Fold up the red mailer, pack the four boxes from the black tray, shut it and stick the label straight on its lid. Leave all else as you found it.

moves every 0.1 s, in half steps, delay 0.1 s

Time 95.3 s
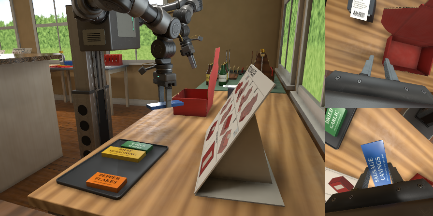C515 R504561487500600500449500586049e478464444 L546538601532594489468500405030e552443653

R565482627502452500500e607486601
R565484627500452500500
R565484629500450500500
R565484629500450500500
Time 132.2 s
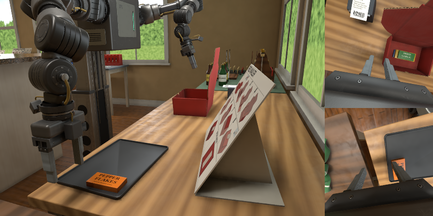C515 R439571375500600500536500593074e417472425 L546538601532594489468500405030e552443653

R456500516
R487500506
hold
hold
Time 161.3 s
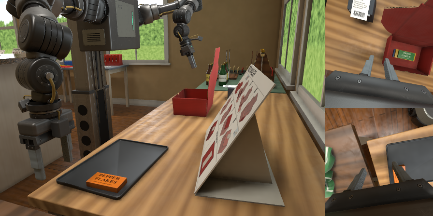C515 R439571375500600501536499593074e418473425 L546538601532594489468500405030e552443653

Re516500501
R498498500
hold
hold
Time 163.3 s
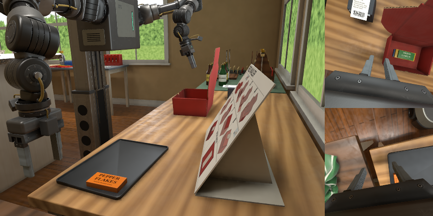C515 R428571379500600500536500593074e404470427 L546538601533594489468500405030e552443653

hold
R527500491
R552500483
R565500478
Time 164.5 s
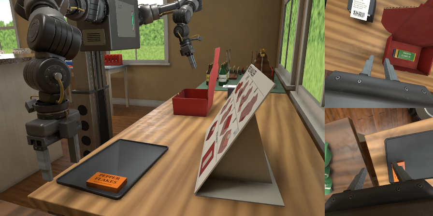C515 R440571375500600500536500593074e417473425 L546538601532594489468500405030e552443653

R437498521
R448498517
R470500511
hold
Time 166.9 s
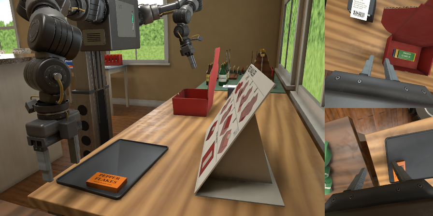C515 R441571374500600500536500593074e419474425 L546538601532594489468500405030e552443653

R502500500
hold
hold
hold
R475500510
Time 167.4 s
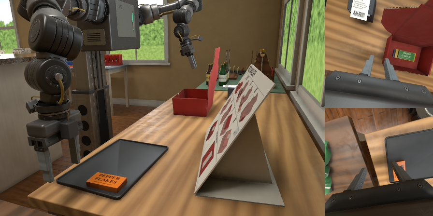C515 R441571374500600500536500593074e420474425 L546538601532594489468500405030e552443653

R451500521
R439498523
R447498521
R470498513
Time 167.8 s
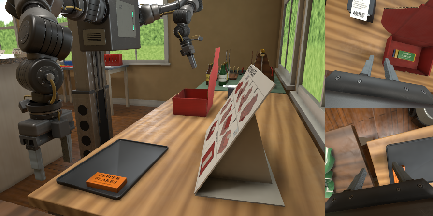C515 R432571377500600500536500593074e407471426 L546538601532594489468500405030e552443653

R489498506
hold
R500500500
hold
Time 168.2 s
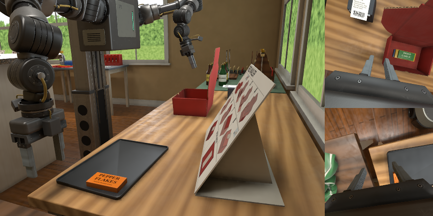C515 R430571378500600500536500593074e406470426 L546539601532594489468500405030e552443653

hold
hold
R498500500
hold
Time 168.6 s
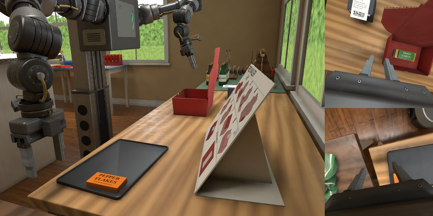C515 R430571378500600500536500593074e406470426 L546538601532594489468500405030e552443653

hold
hold
R527498491
R551498481
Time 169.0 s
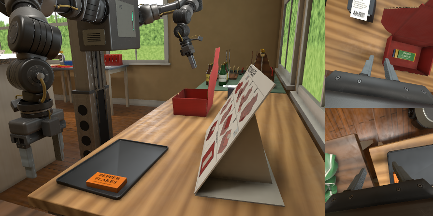C515 R430571378500600500536500593074e407471426 L546538601533594489468500405030e552443653

R565500476e574516495
R555500480e567510498
R536498486
hold
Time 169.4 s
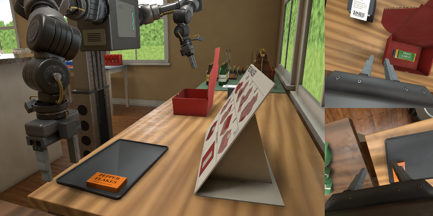C515 R442571374500600500536500593074e420473425 L547539601532594489468500405030e552443653

hold
hold
hold
R475500510
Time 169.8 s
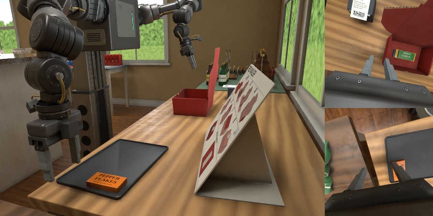C515 R441571374500600500536500593074e420474425 L546538601533594489468500405030e552443653

R449500521
R433500524
R443500522
R468500514
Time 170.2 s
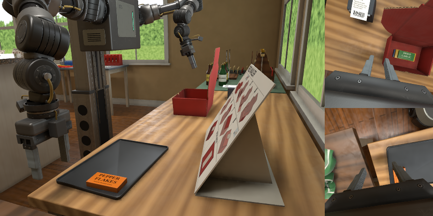C515 R431571378500600500536500593074e408470426 L546538601533594489468500405030e552443653

R489500506
hold
hold
hold
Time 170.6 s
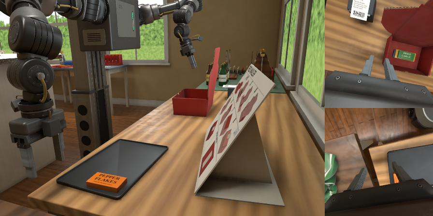C515 R430571378500600500536500593074e406470426 L547539601532594489468500405030e552443653

R525498490
R551498481
R565500478
R555500480
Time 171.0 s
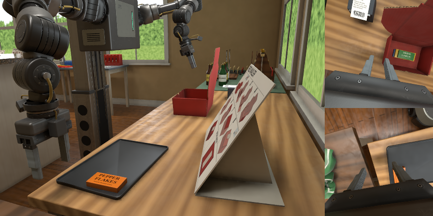C515 R437571375500600500536499593074e414472426 L546538601533594489468500405030e552443653

R532500488
R511498496
hold
hold
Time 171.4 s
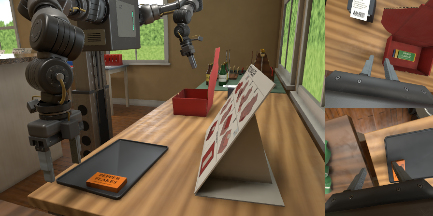C515 R441571374500600500536500593074e420474425 L546538601532594489468500405030e552443653

hold
hold
hold
R502500500
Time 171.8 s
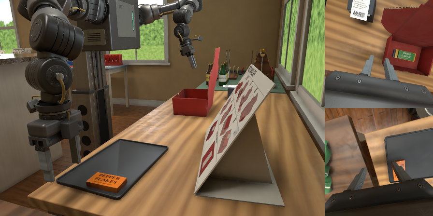C515 R441571374500600500536500593074e420474425 L546539601532594489468500405030e552443653

hold
hold
hold
R473500511
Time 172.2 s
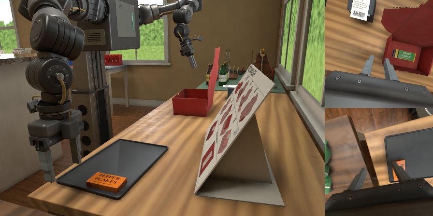C515 R442571374500600500536500593074e420474425 L546538601532594489468500405030e552443653

R449500519
R435498524
R445498522
R466498514
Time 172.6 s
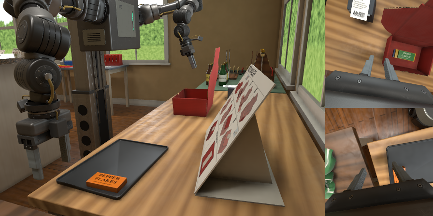C515 R431571378500600500536500593074e408471426 L546538601533594489468500405030e552443653

hold
hold
hold
hold
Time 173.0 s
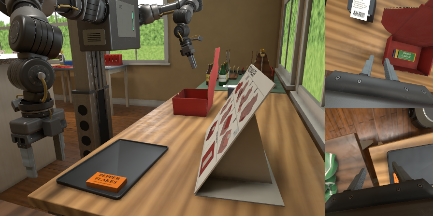C515 R430571378500600500536500593074e406470426 L546539601532594489468500405030e552443653

hold
hold
R498500500
hold
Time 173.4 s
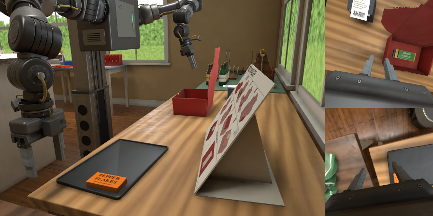C515 R430571378500600500536500593074e406470426 L546538601532594489468500405030e552443653

hold
hold
R525498492
R551498481
R567500476
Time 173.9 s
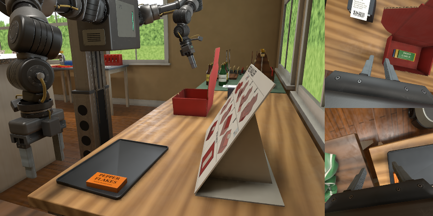C515 R432571377500600500536500593074e411472426 L546538601533594489468500405030e552443653

R557500480
R534500488
hold
hold
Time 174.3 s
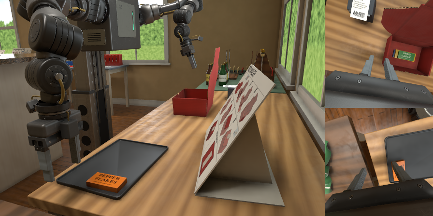C515 R442571374500600501536499593074e420475426 L547539601532594489468500405030e552443653

hold
hold
hold
hold
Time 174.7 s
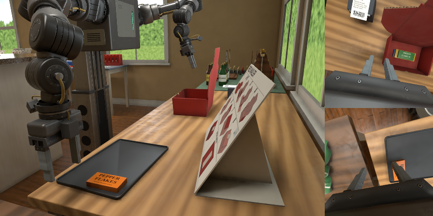C515 R442571374500600500536500593074e420475426 L546538601532594489468500405030e552443653

R502500500
hold
hold
hold
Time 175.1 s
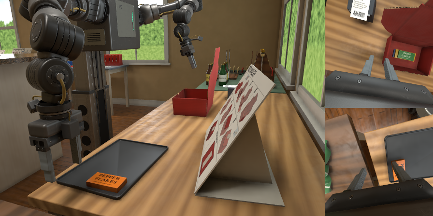C515 R442571374500600500536500593074e421475426 L546538601532594489468500405030e552443653

R470500511
R441500523
R426498527
R439498525
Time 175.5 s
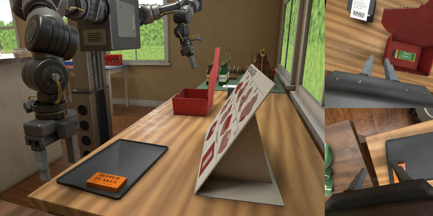C515 R435571376500600500536500593074e409472426 L547539601532594489468500405030e552443653

R464500516
R487500506
hold
hold
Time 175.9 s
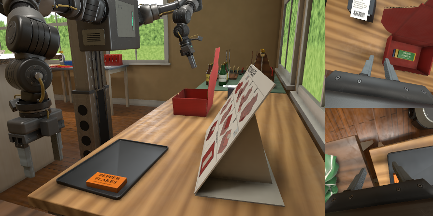C515 R428571379500600500536500593074e404470427 L546538601532594489468500405030e552443653

hold
hold
hold
R500500500
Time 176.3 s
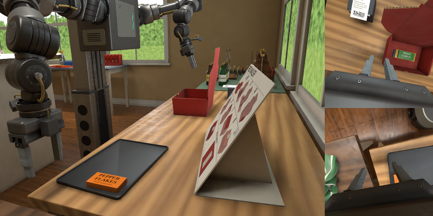C515 R428571379500600500536500593074e404470427 L546538601533594489468500405030e552443653

hold
R498500500
hold
hold
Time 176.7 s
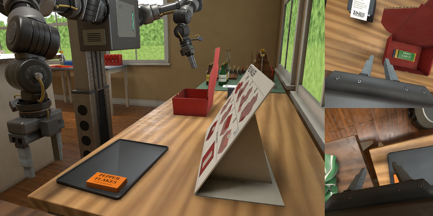C515 R428571379500600500536500593074e404470427 L546538601532594489468500405030e552443653

hold
R527498491
R553498480
R567500478e572512495
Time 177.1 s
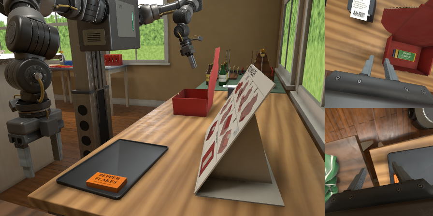C515 R431571378500600500536500593074e409472426 L546538601533594489468500405030e552443653

R557500480e566510496
R534498488
R511498496
hold
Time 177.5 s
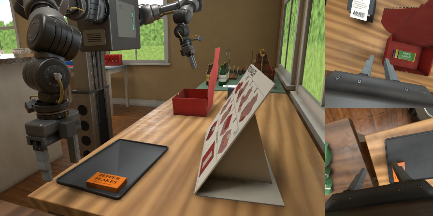C515 R441571374500600501536500593074e418473425 L547539601532594489468500405030e552443653

hold
hold
R475502508
R452502517
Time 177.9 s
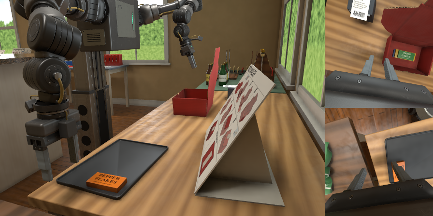C515 R440571374500600500536500593074e417473425 L546538601532594489468500405030e552443653

R439500521
R449498519
R468500512
hold
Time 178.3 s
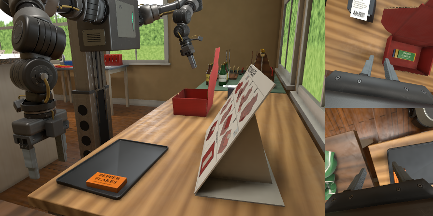C515 R429571378500600500536500593074e406470426 L546538601533594489468500405030e552443653

hold
hold
hold
R525498492
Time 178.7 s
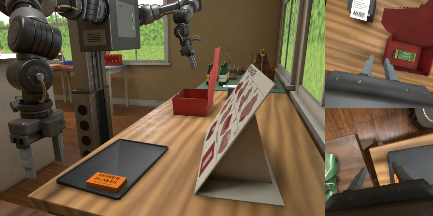C515 R429571378500600500536500593074e406470426 L546539601532594489468500405030e552443653

R552498483
R566498480
R558500482
R535498490
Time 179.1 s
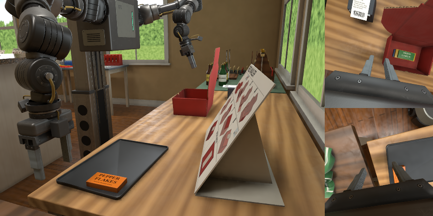C515 R438571375500600500536499593074e417473425 L546538601532594489468500405030e552443653

hold
hold
R498500500
hold
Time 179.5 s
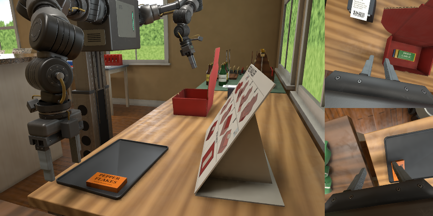C515 R441571374500600500536500593074e419474425 L546538601533594489468500405030e552443653

R487502504
R460502513
R439500521
R439498521
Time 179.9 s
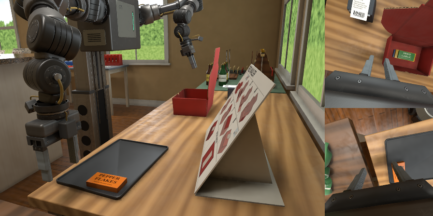C515 R437571376500600500536500593074e412472426 L547539601532594489468500405030e552443653

R456500516
R479500508
hold
hold
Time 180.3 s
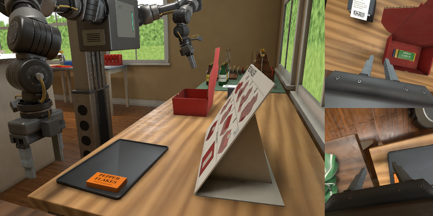C515 R429571378500600500536500593074e405470426 L546538601532594489468500405030e552443653

hold
R525500492
R552498483
R567498478
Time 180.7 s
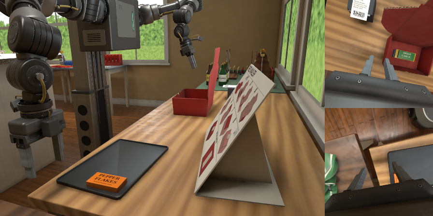C515 R432571377500600500536500593074e410472426 L546538601533594489468500405030e552443653

R557500480
R534500488
hold
hold
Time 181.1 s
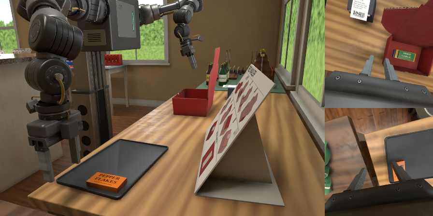C515 R442571374500600501536499593074e420474425 L547539601532594489468500405030e552443653

hold
hold
hold
hold
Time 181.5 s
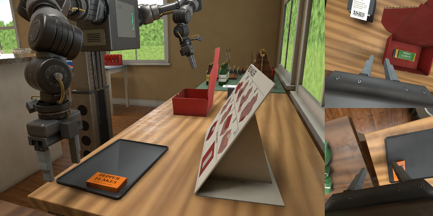C515 R441571374500600500536500593074e419474425 L546538601532594489468500405030e552443653

R502500500
hold
hold
hold
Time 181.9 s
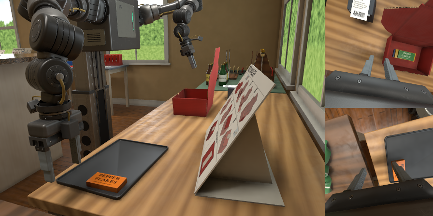C515 R442571374500600500536500593074e420475425 L546538601532594489468500405030e552443653

R527500491
R553500480500502500500
R567502476e614532514
R559500477
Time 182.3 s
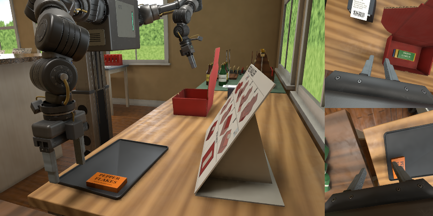C515 R446571372500600501536499593074e427477426 L546538601533594489468500405030e552443653

R538498485
hold
hold
hold
